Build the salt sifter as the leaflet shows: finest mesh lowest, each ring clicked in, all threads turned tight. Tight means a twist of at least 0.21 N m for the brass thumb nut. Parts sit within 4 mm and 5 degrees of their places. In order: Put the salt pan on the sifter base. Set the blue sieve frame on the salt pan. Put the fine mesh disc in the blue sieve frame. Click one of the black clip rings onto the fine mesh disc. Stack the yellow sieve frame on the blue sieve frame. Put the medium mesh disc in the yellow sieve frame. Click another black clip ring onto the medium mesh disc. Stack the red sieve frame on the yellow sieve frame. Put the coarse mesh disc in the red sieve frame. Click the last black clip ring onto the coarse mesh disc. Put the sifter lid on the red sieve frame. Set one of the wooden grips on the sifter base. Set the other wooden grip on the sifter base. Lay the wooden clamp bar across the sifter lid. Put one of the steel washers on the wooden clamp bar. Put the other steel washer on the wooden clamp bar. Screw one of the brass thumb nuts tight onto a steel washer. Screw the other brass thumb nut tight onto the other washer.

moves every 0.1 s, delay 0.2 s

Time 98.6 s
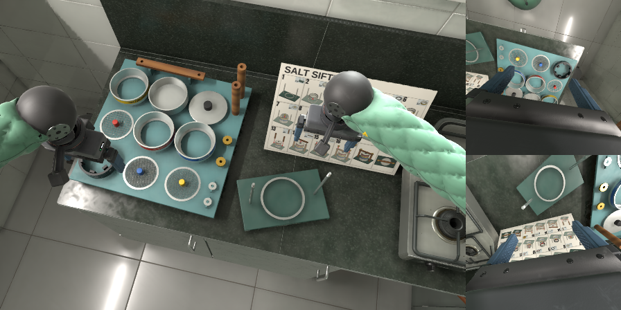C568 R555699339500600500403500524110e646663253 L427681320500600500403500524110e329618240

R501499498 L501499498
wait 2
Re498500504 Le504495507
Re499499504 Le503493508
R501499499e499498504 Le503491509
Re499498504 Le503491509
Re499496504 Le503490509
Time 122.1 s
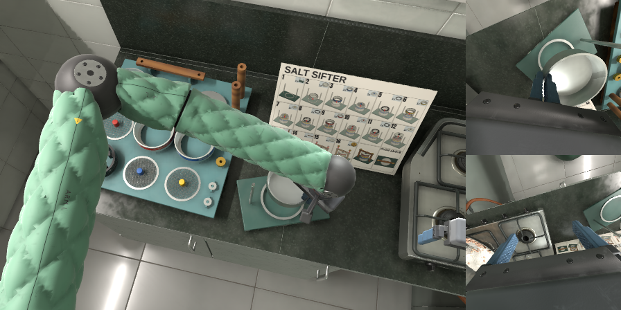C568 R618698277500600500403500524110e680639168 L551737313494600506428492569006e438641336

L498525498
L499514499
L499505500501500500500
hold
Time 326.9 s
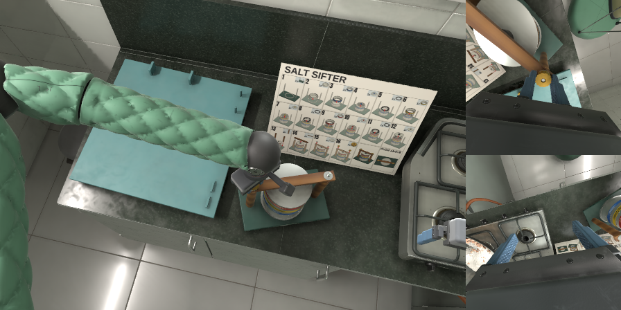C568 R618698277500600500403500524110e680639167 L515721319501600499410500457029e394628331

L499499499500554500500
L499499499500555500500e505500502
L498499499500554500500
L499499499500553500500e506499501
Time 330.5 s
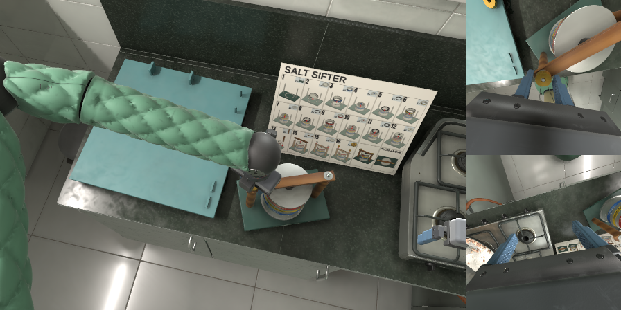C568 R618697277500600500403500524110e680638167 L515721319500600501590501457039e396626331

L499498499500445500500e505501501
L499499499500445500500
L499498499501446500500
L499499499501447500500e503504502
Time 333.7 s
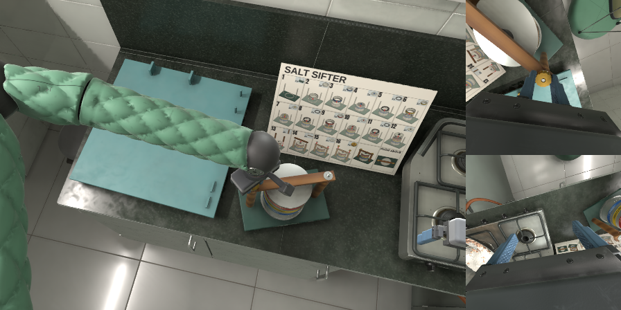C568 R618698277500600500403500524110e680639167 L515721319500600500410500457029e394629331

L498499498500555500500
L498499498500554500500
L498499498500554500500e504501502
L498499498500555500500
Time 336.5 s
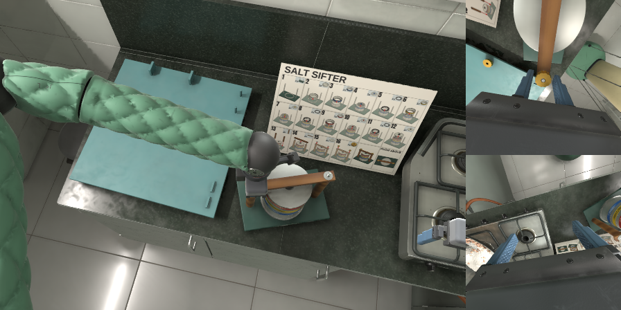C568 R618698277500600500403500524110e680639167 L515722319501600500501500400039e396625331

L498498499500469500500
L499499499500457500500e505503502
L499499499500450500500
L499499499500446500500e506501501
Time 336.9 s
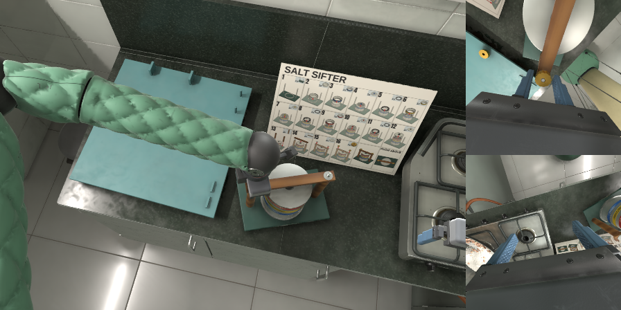C568 R618697277500600500403500524110e680638167 L515722319500600500532500405039e395626331

L498500499500445500500
L499498499500446500500
L499498499500445500500e504504502
L498499499500445500500
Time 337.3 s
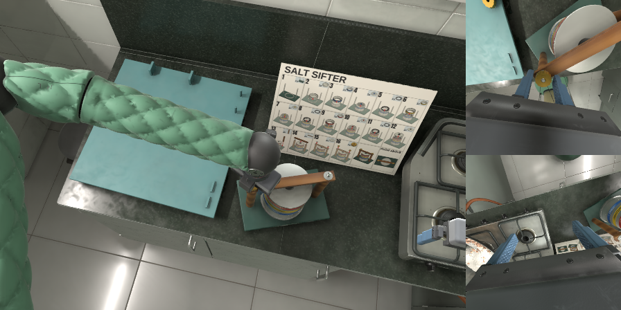C568 R618698277500600500403500524110e680639167 L515722319500600500590500457039e395626331

L498499499500446500500e505502501
L499499499500446500500
L499498499500445500500
L499498499500446500500e503505502
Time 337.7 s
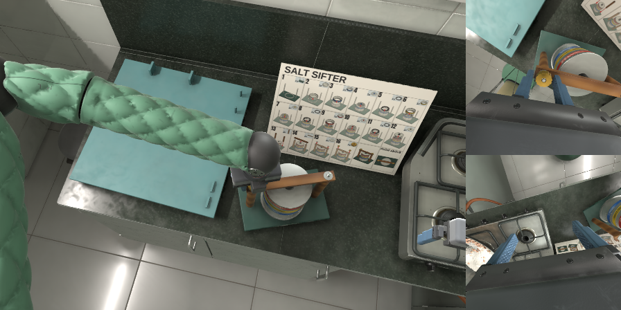C568 R618698277500600500403500524110e680639167 L515722319500600500593500537039e395626331

L499499499500445500500
L499499499500445500500e504503502
L498500499500446500500
L499498499500446500500e504502501
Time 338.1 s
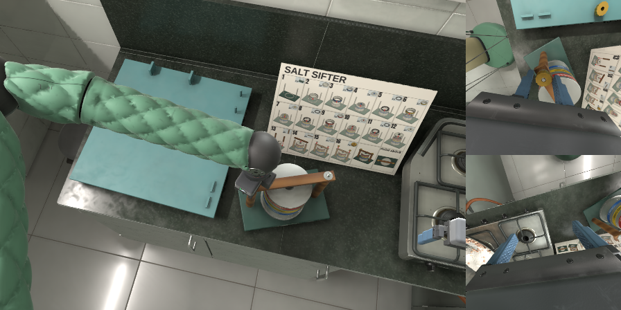C568 R618697277500600500403500524110e680638167 L515722319500600500537500593039e395628332

L499499499500447500500
L499498499500447500500e504504501
L498498499500447500500
L498499499500445500500e503504501
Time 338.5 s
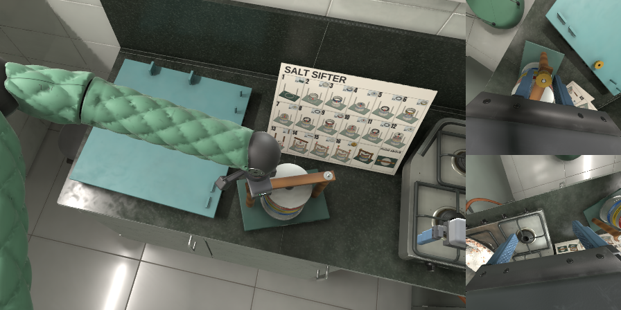C568 R618698277500600500403500524110e680638167 L515722319500600500458500591039e395628332

L498499499500446500500
L499499499500446500500e504503501
L499499499500445500500
L499499500500445500500
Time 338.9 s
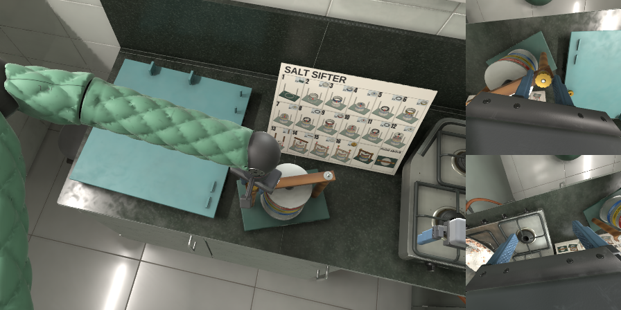C568 R618697277500600500403500524110e680639167 L515722319500600499405500532039e395628331

L499498500500447500500e501504502
L499499499500446500500
L499499499500446500500e504503501
L498500499500452500500
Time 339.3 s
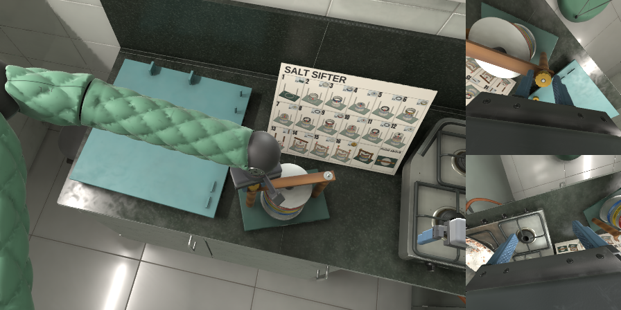C568 R618697277500600500403500524110e680637167 L515721319500600499412500453039e394629332

L499497499501462500500
L499498499501477500500
L499499499500492499500
hold
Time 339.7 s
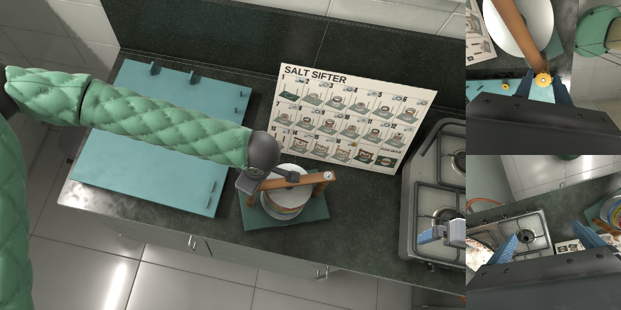C568 R618697277500600500403500524110e680639167 L515722319500600500458500409039e394630332

L498499499
hold
L499499499
hold
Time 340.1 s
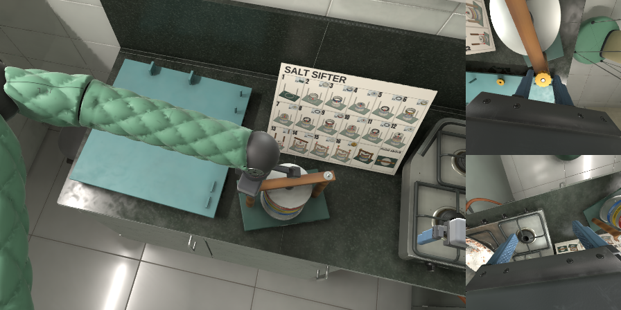C568 R618697277500600500403500524110e680639167 L515722319501600500460500408039e393631331

L500499499
hold
hold
hold
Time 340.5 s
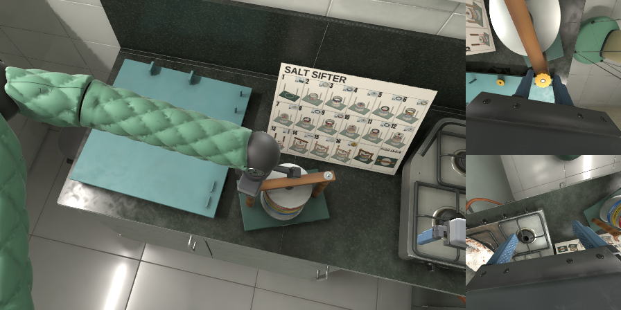C568 R618697277500600500403500524110e680639167 L515722319501600500460500408039e394631332

L498499499500516500461e507498501
L499499499500533500500
L499498499500544500500
L498498499500550500500e506500501
L498498499500554500500
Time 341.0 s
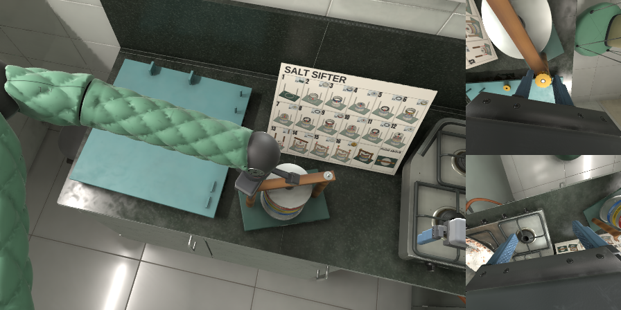C568 R618697277500600500403500524110e680639167 L515722319501600499433500426029e394630332

L499498499500554500500e504500502
L499498499500555500500
L499498500500555500500e505499502
L499498500500553500500
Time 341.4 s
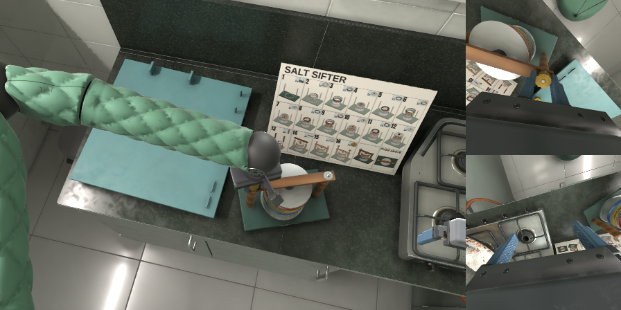C568 R618697277500600500403500524110e680638167 L515722319500600499400500496029e395629332

L500499500500554499500e505500501
L500499499500554499500
L500499499500555500500e506499501
L500499499500554500500
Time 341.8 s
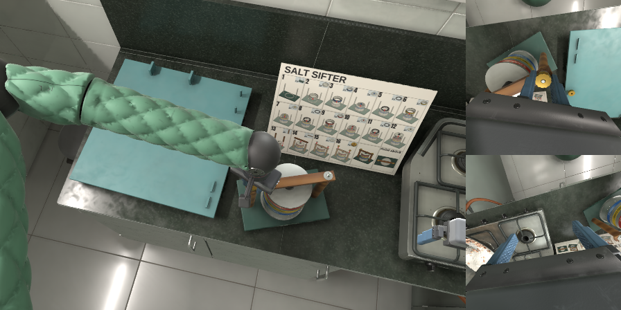C568 R618698277500600500403500524110e680638167 L515722319500600499428500570029e395628332

L500499499500555499500e505501501
L500499499500554499500
L500499498500555499500
L500499498500555499500e506502501
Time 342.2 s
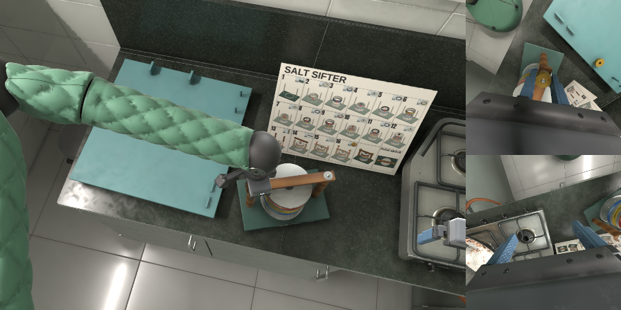C568 R618697277500600500403500524110e680639167 L514722319499600500501500600029e396627332

L500499498500555500500
L500499498500554500500e504501502
L500499498500554500500
L500499498500555500500e506499501
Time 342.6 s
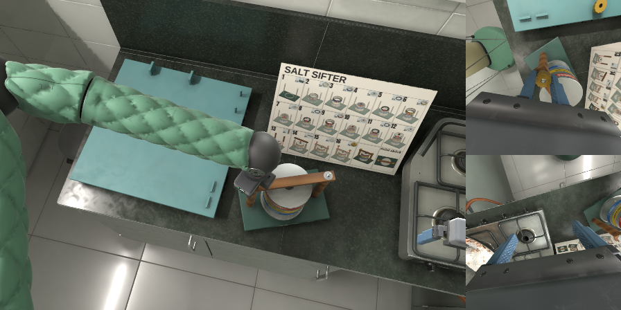C568 R618698277500600500403500524110e680638167 L515722319499600500574500567028e396627332

L499499498500555500500
L500499498500554500500
L499499498500554500500e505500501
L499499498500555500500
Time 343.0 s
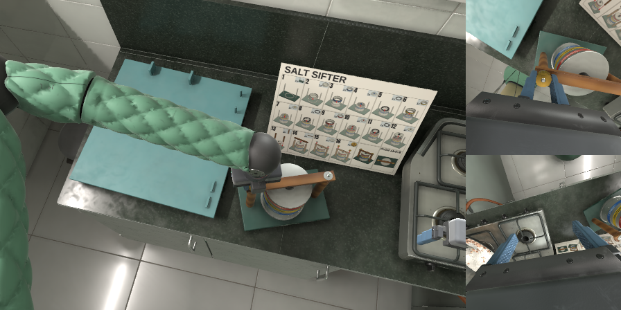C568 R618698277500600500403500524110e680639167 L515722319500600501600501492027e396626332

L500499498500556500500
L500499498500554500500e503503502
L500499498500553500500
L500499498500548500500e505500501
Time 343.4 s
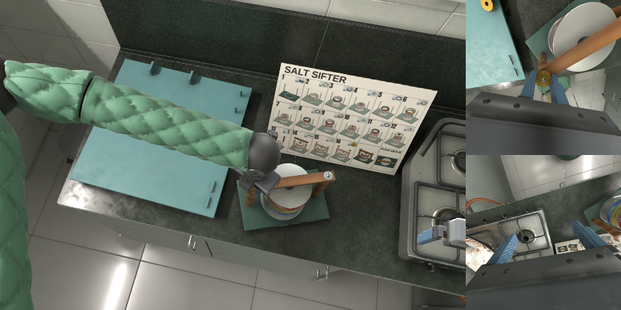C568 R618697277500600500403500524110e680639167 L515722319500600501563501422027e396626331

L500499498500540500512
L500499498500523500500
hold
L499499499
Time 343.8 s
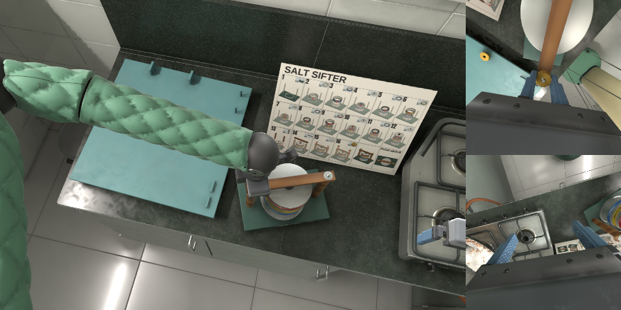C568 R618698277500600500403500524110e680639167 L515722319501600501503501400029e396625331

L498498500500497500500
L498498500500484500500
L498499499500469500500e503503502
L498499499500456500500
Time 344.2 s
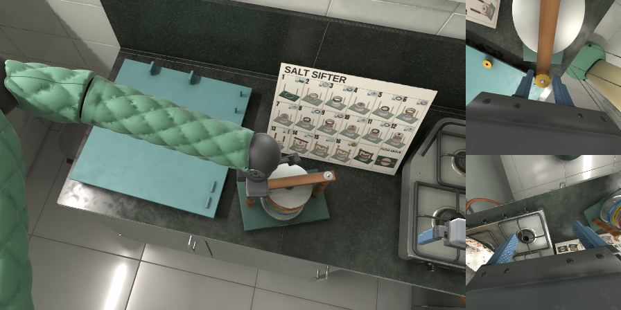C568 R618697277500600500403500524110e680639167 L515722319500600500505500400039e396626331

L499499499500448500500e504503502
L499500499500447500500
L499498499500446500500e506501501
L498499499500446500500
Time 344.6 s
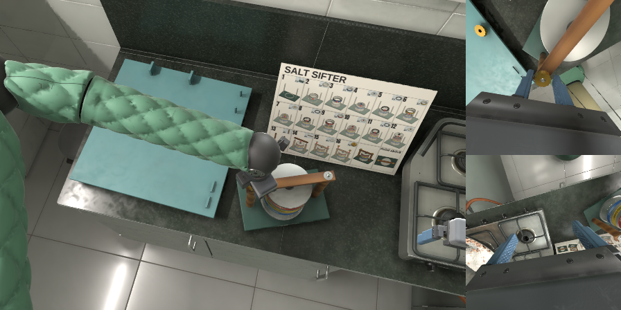C568 R618697277500600500403500524110e680638167 L515722319500600500566500425039e396626332

L498498499500445500500
L498499499500446500500e504503501
L499499499500446500500
L499498499500445500500
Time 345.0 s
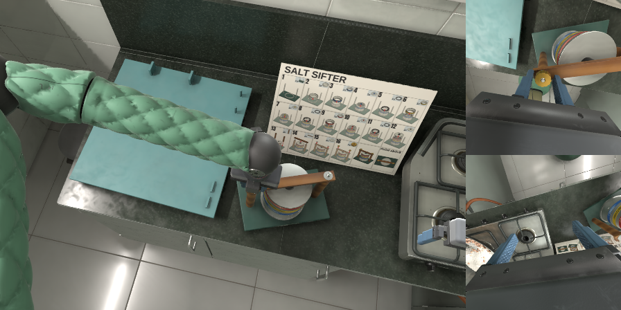C568 R618697277500600500403500524110e680639167 L515722319500600500600500496039e396626331

L499498499500445500500e503505502
L499499499500445500500
L499499499500447500500e504504502
L498500499500447500500
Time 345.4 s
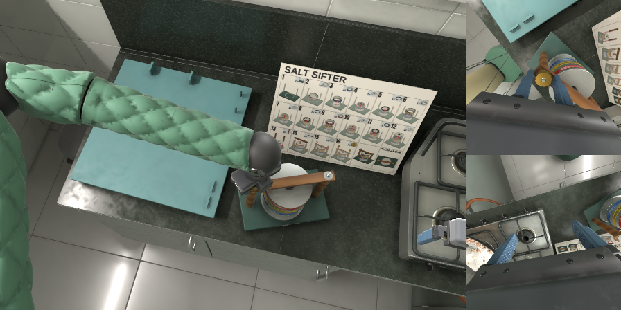C568 R618697277500600500403500524110e680638167 L515722319499600500570501571039e396627332

L499498499501445500500e504502501
L499499499500446500500
L499498499500445500500e504503501
L499498499500446500500
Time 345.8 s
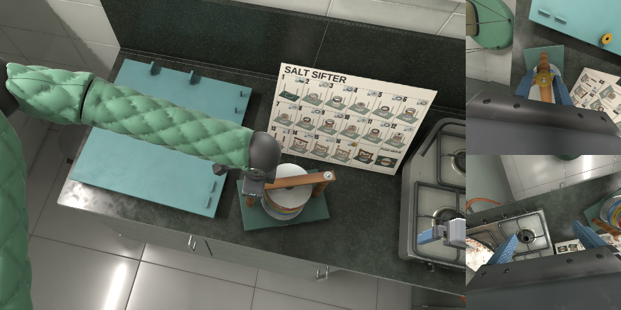C568 R618698277500600500403500524110e680639167 L515722319499600500498500600039e395628332

L499499499500447500500e504503501
L498499499500446500500
L498498499500445500500e503504501
L499498499500446500500
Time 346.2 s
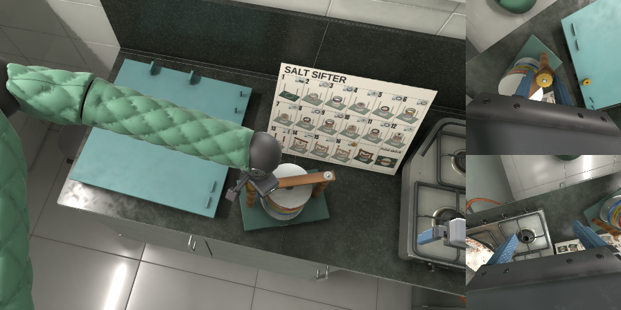C568 R618698277500600500403500524110e680639167 L515722319500600499426500567039e395629332

L499499499500446500500e503506502
L498500499500446500500e503503501
L499499500500446499500
L499499499500447500500
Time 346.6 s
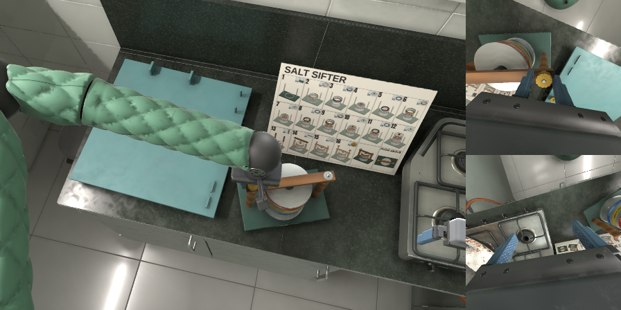C568 R618697277500600500403500524110e680638167 L515722319500600499400500491039e395629332

L499498499500447500500e504504501
L499499499501452500500
L499499499501460500500
L498498499500478500500
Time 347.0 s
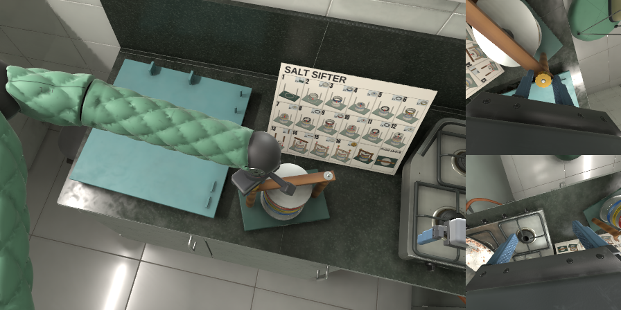C568 R618698277500600500403500524110e680639167 L515722319500600500436500423039e395630332

L498499499500492500500
hold
hold
L499499500500516499461e505500501
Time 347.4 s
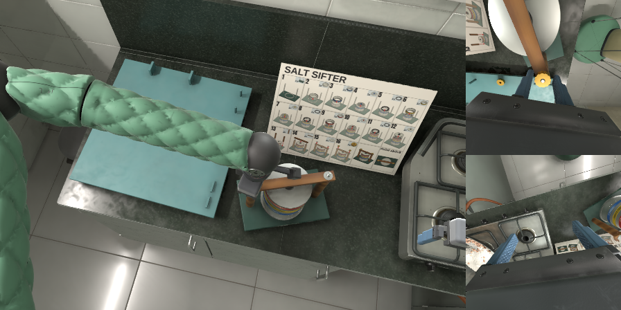C568 R618697277500600500403500524110e680639167 L515722319500600500460500408039e394631332

L499499500500532499500
L499498499500543500500
L498499499500550500500e506501501
L499499499500554500500
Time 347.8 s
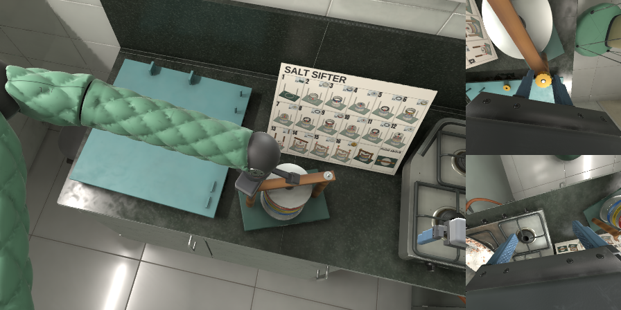C568 R618697277500600500403500524110e680639167 L515722319501600500434500424028e394630332

L499499499500554500500e505500502
L499499499500553500500
L499499499500554500500e506499501
L499499499500547500500
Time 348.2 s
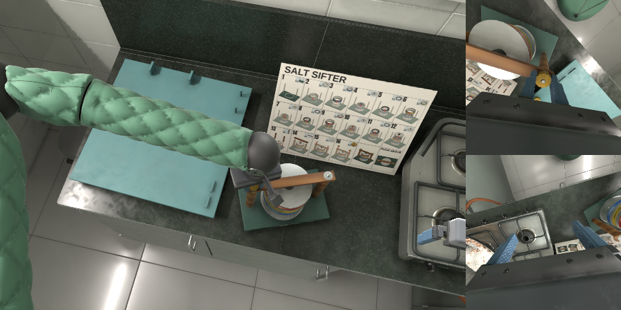C568 R618697277500600500403500524110e680637167 L515722319500600499400500494027e395629332

L500499499500536500500
L500499499500529500500
L500499499500527500500e506500502
L500499499500528500500
